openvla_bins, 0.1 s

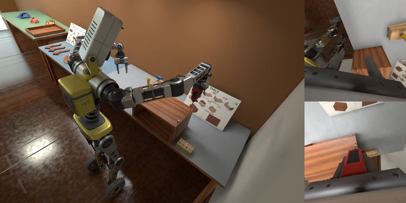R 307 -52 1102, -8 74 67, 76 47 -44, 42. L -258 -256 1364, 4 92 39, 93 -18 32, 60. Base. Camera 1780, 9 -74 -66

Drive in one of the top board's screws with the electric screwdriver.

128 128 129 128 128 128 74 128 128 128 128 128 128 140 128 128 128
